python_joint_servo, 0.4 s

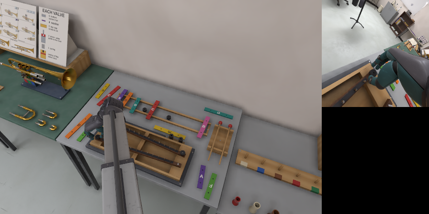R joints -57 76 227 38 -73 -91, 338 639 70, 2 0 -100, -73 68 -1, 28, tips 15 26 122, 24 68 123, 6 69 123, -9 31 77, -18 32 69. Torso joints 701. Base. Camera 111 7 1000, 47 44 -76, 69 -73 1
arm.servo_j([-0.988, 1.330, 0.227, 0.657, -1.274, -1.591])
arm.gripper.move(0.028)
arm.move_thumb(0.015, 0.026, 0.122)
arm.move_index(0.024, 0.068, 0.123)
arm.move_middle(0.006, 0.069, 0.123)
arm.move_ring(-0.009, 0.031, 0.077)
arm.move_little(-0.018, 0.032, 0.069)
torso.move(0.701)
base.move(0.000, 0.000, 0.000)

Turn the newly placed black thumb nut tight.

arm.servo_j([-1.017, 1.344, 0.303, 0.551, -1.682, -2.117])
arm.move_ring(-0.009, 0.031, 0.078)
arm.move_little(-0.018, 0.032, 0.071)
